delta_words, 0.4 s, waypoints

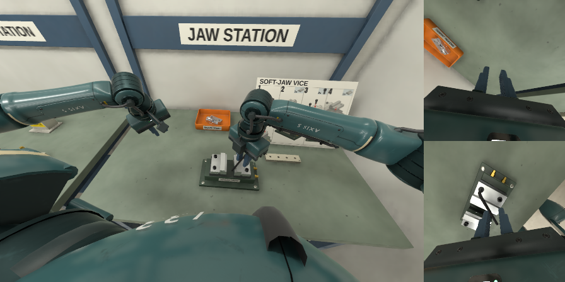R 103 384 282, 1 100 2, 59 0 -80, 20. L -189 347 390, 2 93 38, -83 22 -51, 24. Base. Head 20 46. Camera 521, 0 72 69, 100 0 0

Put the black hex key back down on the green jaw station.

R right 10 down 1 away 31 tipaway 1 ccw 8 tipright 2 open 1 L right 0 B500500500
